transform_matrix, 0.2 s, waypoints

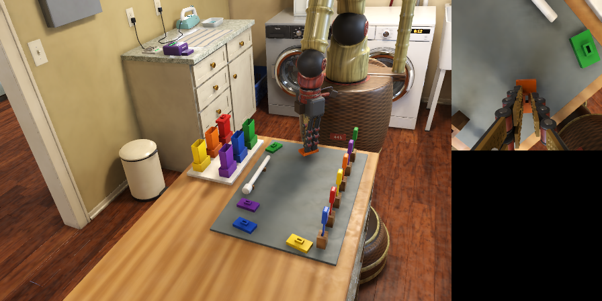R 442 -71 60, 0 0 -100, -73 -68 0, 12. Base. Camera 1490 108 708, -77 -36 -53, -36 93 -10
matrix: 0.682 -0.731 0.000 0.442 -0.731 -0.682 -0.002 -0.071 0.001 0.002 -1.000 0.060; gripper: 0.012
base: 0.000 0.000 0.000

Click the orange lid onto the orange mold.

matrix: 0.722 -0.692 -0.005 0.446 -0.692 -0.722 -0.012 -0.096 0.005 0.012 -1.000 0.108; gripper: 0.000
